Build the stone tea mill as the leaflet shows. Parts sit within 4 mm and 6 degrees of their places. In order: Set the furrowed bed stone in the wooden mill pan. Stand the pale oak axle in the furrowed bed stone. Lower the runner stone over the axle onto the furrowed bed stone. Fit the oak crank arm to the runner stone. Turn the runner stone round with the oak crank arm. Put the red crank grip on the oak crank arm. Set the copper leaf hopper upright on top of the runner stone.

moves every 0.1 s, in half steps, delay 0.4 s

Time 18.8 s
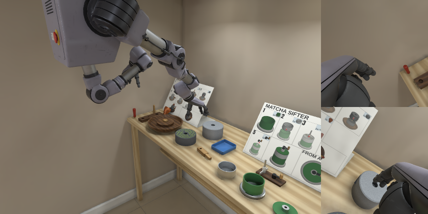C521 R548633548501600503589497545096t515488623i526605624m505606625r484606622l460602603e508533473 L454589575503600503565500424096t515512623i526395624m505394625r484394622l460398603e418580505

hold
R517492506506502494500
R546480513516504489500
R571468522525504482500
R586456524531502476500
R589446523534500474500
R592438522536500475500
R580440518534498478500e494558464
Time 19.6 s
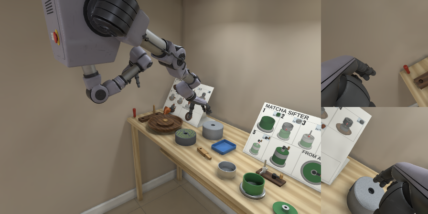C521 R554630550507599511589489543096t515488623i526605624m505606625r484606622l460602603e509534472 L454589575503600503565500424096t515512623i526395624m505394625r484394622l460398603e418580505

R562446509528496480500e491562460
R554446504526494480500e498536473
R560426505528490477500e505526473
R566406502533486473500
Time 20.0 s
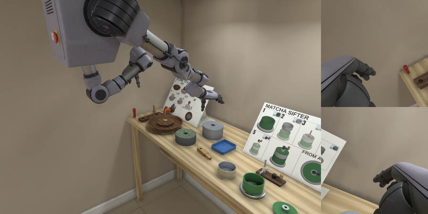C521 R573618556524591534585464538096t515488623i526605624m505606625r484606622l460602603e511536469 L454589575503600503565500424096t515512623i526395624m505394625r484394622l460398603e418580505

R560396494533484468500
R548392489531482467500e514526462
R528420489523484474500e504522474
R516450489514490485500e484520492
